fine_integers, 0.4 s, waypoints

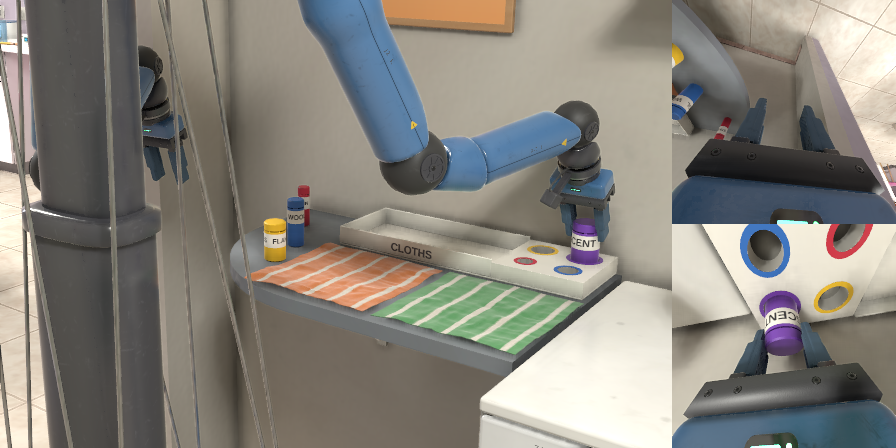R 603 -455 88, 44 -4 -90, 10 100 0, 47. L 376 289 135, 31 0 -95, 0 100 0, 48. Base. Camera -963 -854 569, 83 48 -29, 50 -86 1
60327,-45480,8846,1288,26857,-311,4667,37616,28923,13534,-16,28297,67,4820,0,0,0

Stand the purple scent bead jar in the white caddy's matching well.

60348,-45504,7113,1285,26848,-320,6068,37613,28945,13518,-15,28295,72,4820,-23,-10,0
